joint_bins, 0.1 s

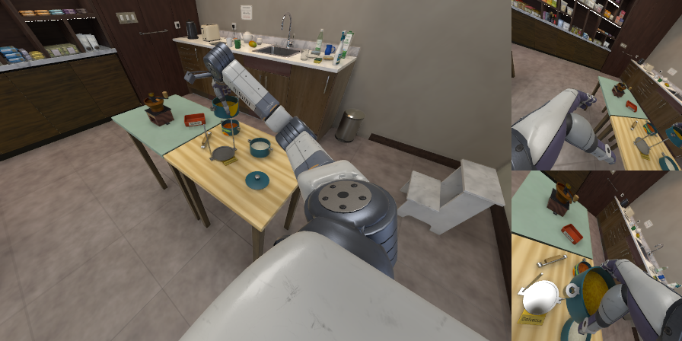R joints 62 51 -27 78 29 -93 26, 641 -532 274, -2 -18 -98, 86 -50 7, 96, tips 15 -12 123, 22 110 121, 4 109 125, -13 107 121, -28 103 103. L joints 59 20 -12 105 56 -88 72, 607 93 426, 10 -86 -50, -99 -14 4, 96, tips 15 12 123, 21 -106 124, 4 -106 125, -13 -107 122, -28 -104 102. Torso joints 680. Base. Head -52 45. Camera 101 -64 594, 44 -55 -71, -78 -62 0

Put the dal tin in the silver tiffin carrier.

132 121 124 120 120 125 137 243 128 128 128 128 128 128 128 128 128 128 128 128 128 128 128 128 128 128 128 128 128 128 255 128 128 128 128 128 128 128 128 128 128 128 128 128 128 128 128 128 128 128 128 128
